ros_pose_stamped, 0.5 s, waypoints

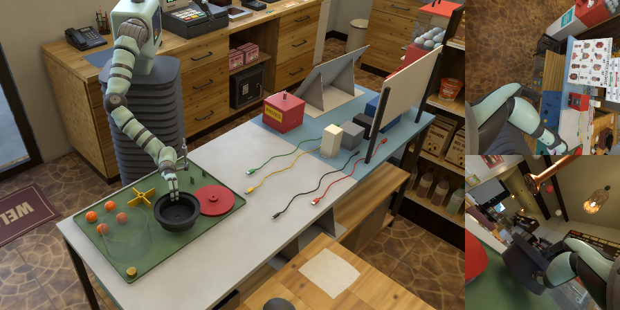R 248 -804 68, 19 -74 -65, 15 -63 76, 6, tips 12 28 104, 20 47 105, 5 46 105. L 299 298 374, 36 -93 -8, -39 -23 89, 81, tips 13 10 103, 18 -89 104, 3 -90 105. Base. Camera 473 -1816 1063, -2 79 -62, 100 2 1
right_pose: {position: {x: 0.2476, y: -0.8044, z: 0.0683}, orientation: {x: 0.900, y: 0.109, z: 0.053, w: 0.418}}
right_gripper: {position: 0.0058}
right_thumb: {thumb_x: 0.0122, thumb_y: 0.0283, thumb_z: 0.1037}
right_index: {index_x: 0.0200, index_y: 0.0473, index_z: 0.1048}
right_middle: {middle_x: 0.0048, middle_y: 0.0461, middle_z: 0.1048}
left_pose: {position: {x: 0.2986, y: 0.2984, z: 0.3743}, orientation: {x: 0.735, y: -0.034, z: 0.272, w: 0.620}}
left_gripper: {position: 0.0806}
left_thumb: {thumb_x: 0.0127, thumb_y: 0.0103, thumb_z: 0.1033}
left_index: {index_x: 0.0178, index_y: -0.0890, index_z: 0.1043}
left_middle: {middle_x: 0.0034, middle_y: -0.0895, middle_z: 0.1053}
base: {forward: 0.0000, left: 0.0000, turn_left: 0.000}

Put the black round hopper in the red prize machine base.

right_pose: {position: {x: 0.2681, y: -0.7696, z: 0.1689}, orientation: {x: 0.896, y: 0.138, z: 0.066, w: 0.416}}
right_gripper: {position: 0.0000}
right_thumb: {thumb_x: 0.0138, thumb_y: 0.0377, thumb_z: 0.1009}
right_index: {index_x: 0.0192, index_y: 0.0432, index_z: 0.1036}
right_middle: {middle_x: 0.0053, middle_y: 0.0423, middle_z: 0.1030}
left_pose: {position: {x: 0.2979, y: 0.2990, z: 0.3744}, orientation: {x: 0.735, y: -0.034, z: 0.273, w: 0.620}}
left_middle: {middle_x: 0.0034, middle_y: -0.0894, middle_z: 0.1053}
base: {forward: 0.0001, left: 0.0002, turn_left: 0.000}
